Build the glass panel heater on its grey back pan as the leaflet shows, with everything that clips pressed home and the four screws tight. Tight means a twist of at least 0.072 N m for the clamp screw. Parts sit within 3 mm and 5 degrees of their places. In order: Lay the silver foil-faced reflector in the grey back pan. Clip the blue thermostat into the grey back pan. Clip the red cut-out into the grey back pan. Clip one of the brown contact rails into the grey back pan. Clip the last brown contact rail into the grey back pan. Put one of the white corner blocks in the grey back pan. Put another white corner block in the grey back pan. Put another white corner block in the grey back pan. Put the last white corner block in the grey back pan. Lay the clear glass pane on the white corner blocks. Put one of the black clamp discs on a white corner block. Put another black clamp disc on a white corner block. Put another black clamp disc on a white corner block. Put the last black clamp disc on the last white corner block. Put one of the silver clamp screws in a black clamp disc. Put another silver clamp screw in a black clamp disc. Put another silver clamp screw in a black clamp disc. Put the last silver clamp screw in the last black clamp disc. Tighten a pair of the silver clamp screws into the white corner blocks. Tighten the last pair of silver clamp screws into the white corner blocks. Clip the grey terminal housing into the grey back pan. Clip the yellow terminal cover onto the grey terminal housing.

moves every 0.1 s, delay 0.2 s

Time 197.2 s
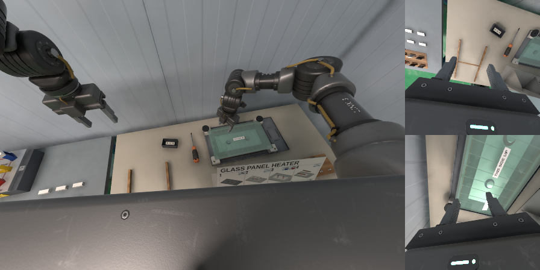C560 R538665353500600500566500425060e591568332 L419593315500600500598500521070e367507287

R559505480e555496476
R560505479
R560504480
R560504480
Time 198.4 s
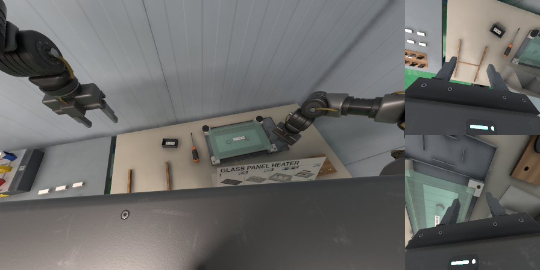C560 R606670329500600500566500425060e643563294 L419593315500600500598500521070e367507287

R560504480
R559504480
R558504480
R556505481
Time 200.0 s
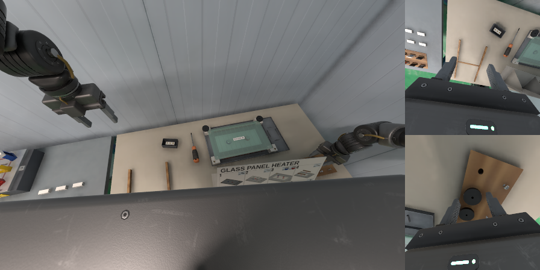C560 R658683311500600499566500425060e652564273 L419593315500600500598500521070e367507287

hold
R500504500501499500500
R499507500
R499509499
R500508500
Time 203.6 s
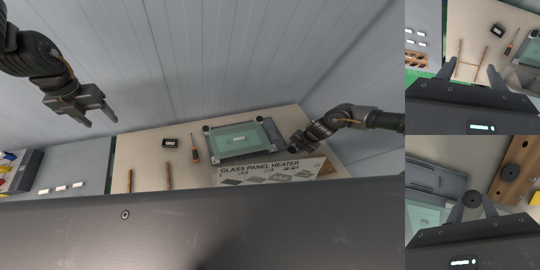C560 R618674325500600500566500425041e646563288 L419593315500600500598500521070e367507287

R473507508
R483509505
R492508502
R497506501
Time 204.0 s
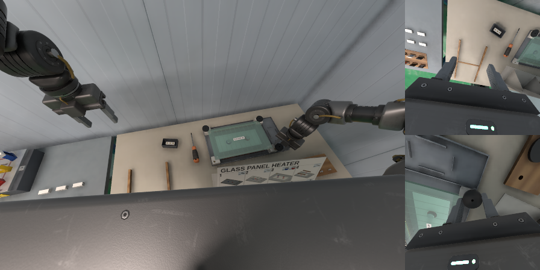C560 R606676328500600500566500425041e640567296 L419594315500600500598500521070e367507287

hold
R500501500
hold
R500500500
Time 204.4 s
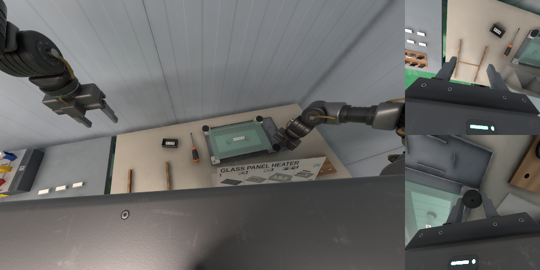C560 R605678329500600500566500425041e639568297 L419593315500600500598500521070e367507287

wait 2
R500502500
R500505500
R499507500
R500506500
R500505499
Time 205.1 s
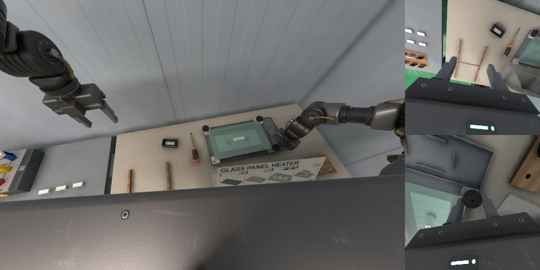C560 R605679329500600500566500425041e639569297 L419593315500600500598500521070e367507287

R500504499
hold
R500502500499500500500
hold
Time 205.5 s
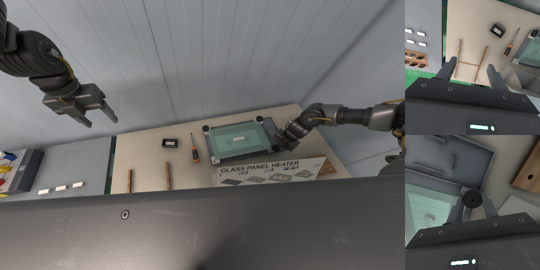C560 R605681329500600501566501425041e639569298 L419594315500600500598500521070e367507288

hold
R500501500
R500500500
R500499500
hold
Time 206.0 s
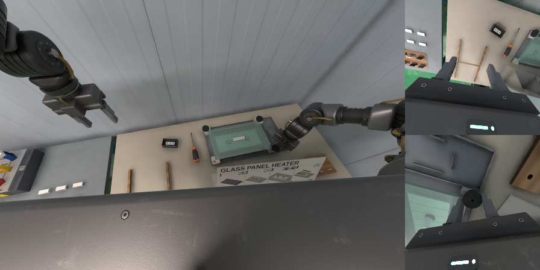C560 R605681329500600500567500425041e638569298 L419594315500600500598500521070e367507287

R501500500
R500501499
R500502499
R500502499
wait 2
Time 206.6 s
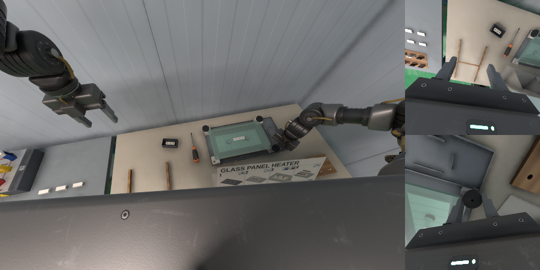C560 R605681329500600500566500425041e639569298 L419593315500600500598500521070e367507288

R500502500
R500501501
hold
R499501500
R499501499
hold
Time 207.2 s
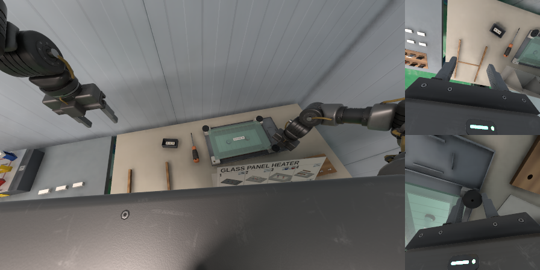C560 R605681329500600500566500425041e638569298 L419593315500600500598500521070e367507288

R501501498
hold
R502501499
hold
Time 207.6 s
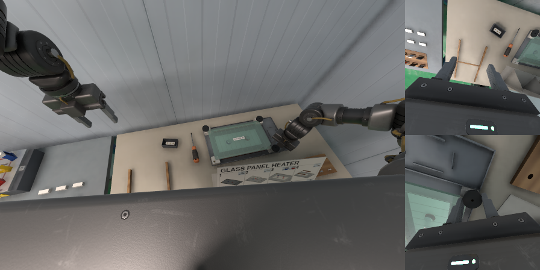C560 R605681328500600500566500425041e639569298 L419594315500600500598500521070e367507287

R501500501
R501500502
R500500502
hold
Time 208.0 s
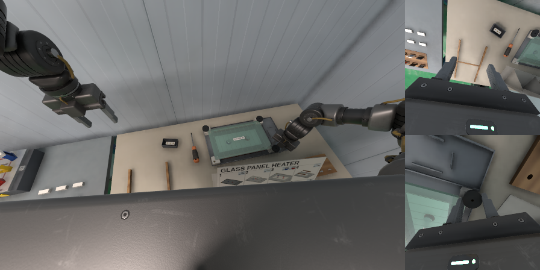C560 R605681329500600499567500425041e639570298 L419593315500600500598500521070e367507287

R500501501
R500501500
hold
hold
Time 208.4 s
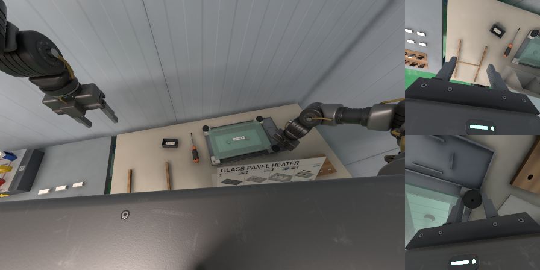C560 R605681329500600499567500425041e638570298 L419593315500600500598500521070e367507287

R500501500
R500502500500500500513
hold
hold
hold
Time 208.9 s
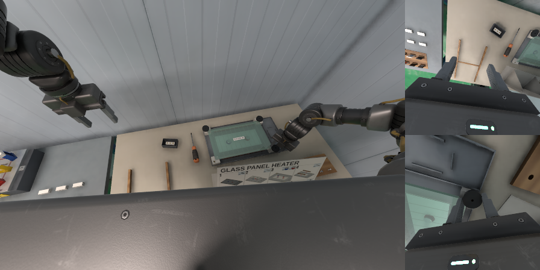C560 R605682329500600500566500425042e638570298 L419593315500600500598500521070e367507287

hold
R500497500
R500494500
R501489500
R502486499
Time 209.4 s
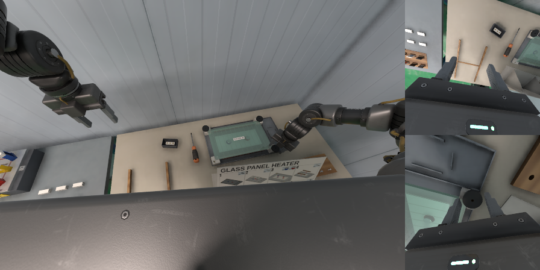C560 R605681329500600500567500425054e638569298 L419593315500600500598500521070e367507287

R506485496
R512487493500500500506
R523491488
R531496484
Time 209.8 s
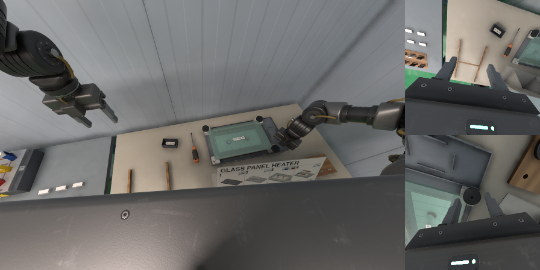C560 R607676328500600500566500425054e641566295 L419594315500600500598500521070e367507287

R541498479e520491469
R547499476e521488465
R550499475
R548499475
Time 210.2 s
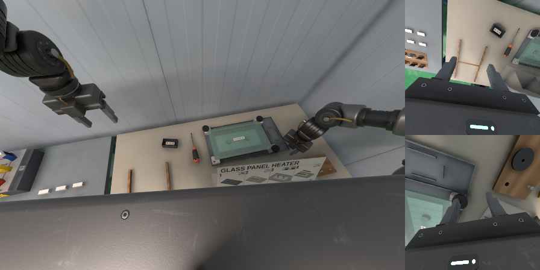C560 R619674321500600499566500425060e648563284 L419593315500600500598500521070e367507287

R543502477
R537505481
R528511486
R520514491
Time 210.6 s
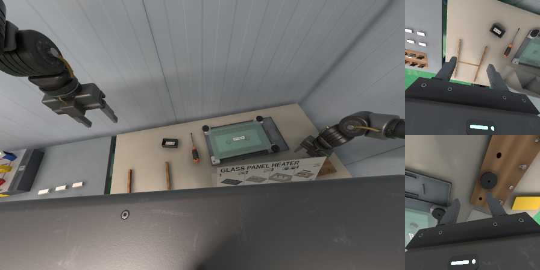C560 R637674312500600500566500425060e653561272 L419593315500600500598500521070e367507287

R512517494
R506516497
R502512498
R501507499
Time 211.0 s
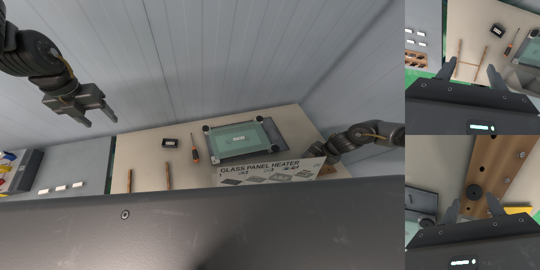C560 R644680309500600499566500425060e653563271 L419593315500600500598500521070e367506287

hold
hold
hold
hold
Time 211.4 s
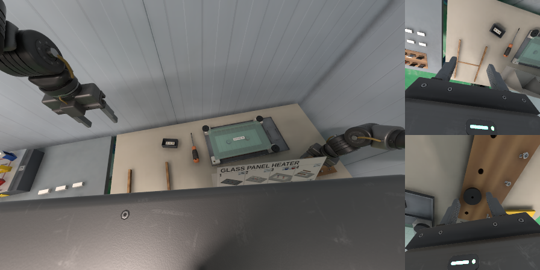C560 R644682308500600500566500425060e653563272 L419593315500600500598500521070e367506287

hold
R500502500
R500505500
R500507500
R500508500
R500507500
R500505500
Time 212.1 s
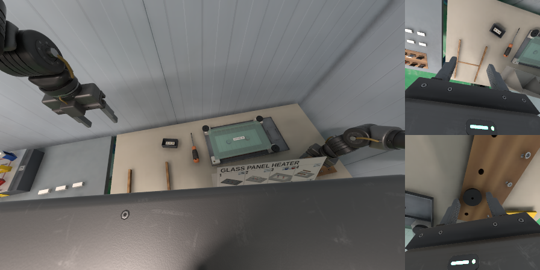C560 R644684308500600500566500425060e652565273 L419593315500600500598500521070e367506287

R500503500
hold
hold
R500500500500500500460
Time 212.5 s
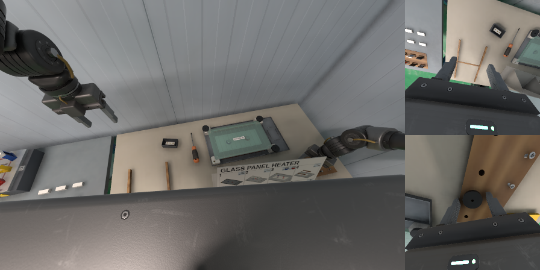C560 R644686308500600500566500425060e652566274 L419593315500600500598500521070e367506287

R500500500500500500460
R500500500500500500460
R500499500501500500460
R500499500501500500490
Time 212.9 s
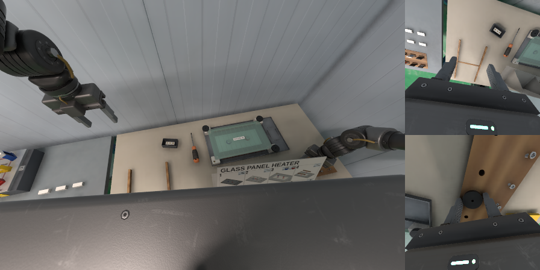C560 R644686308500600500566500425042e652566274 L419593315500600500598500521070e367506287

R500500499500500500490
R499500500500500500490
hold
hold
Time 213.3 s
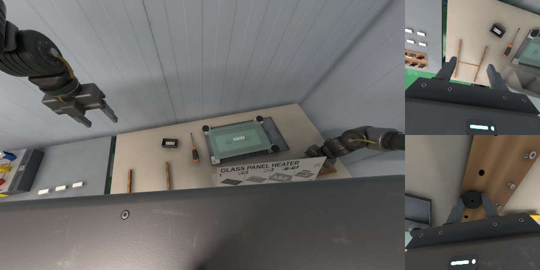C560 R644686308500600500566500425041e652566274 L419593315500600500598500521070e367506287

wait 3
R500497499
R500494499
R499486500
R497479501
